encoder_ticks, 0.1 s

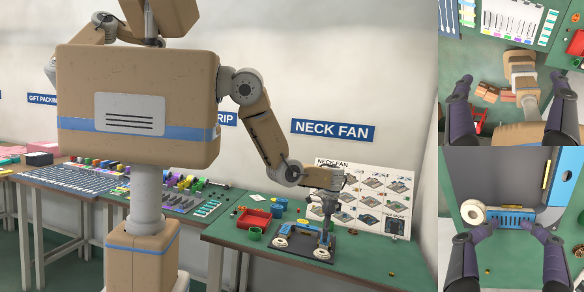R joints 13 23 56 62 -43 -88 -1, 259 -604 53, -2 0 -100, 97 -26 -2, 34, tips 0 -28 146, 0 23 145. L joints 131 5 -113 84 -77 43 -104, 393 119 457, 0 0 -100, 0 -100 0, 126, tips 0 75 146, 0 -74 147. Torso joints 661. Base. Camera -834 -339 558, 97 14 -18, 16 -99 7
2192,2310,2683,2757,1559,1045,2040,34,0,-28,146,0,23,145,3542,2105,767,3006,1173,2533,862,126,0,75,146,0,-74,147,661,0,0,2048

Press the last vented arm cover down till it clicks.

2202,2253,2727,2852,1532,982,2063,33,0,-25,146,0,22,146,3544,2109,770,3012,1172,2532,865,126,0,75,146,0,-74,147,661,0,0,2048
